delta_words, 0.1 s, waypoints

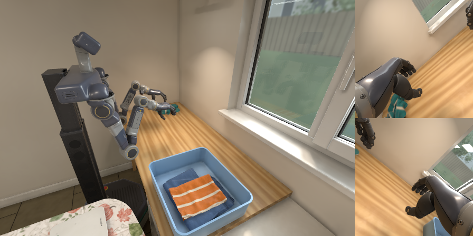R -64 500 995, 32 93 20, 79 -38 49, 50, tips 15 14 124, 21 79 126, 4 79 125, -12 80 121, -28 82 110. L -131 500 1225, 37 93 8, -91 38 -19, 50, tips 15 -14 124, 21 -79 125, 4 -79 125, -12 -80 121, -27 -82 109. Base. Camera 1542, 0 46 89, 100 0 0

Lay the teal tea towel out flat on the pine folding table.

R left 2 away 4 tipaway 0 open 1t500499500i500500500m500499501r500500500l500500500 L left 2 away 4 ccw 1 open 1t500500500i500499500m500500500r500500500l500500500 B521545558
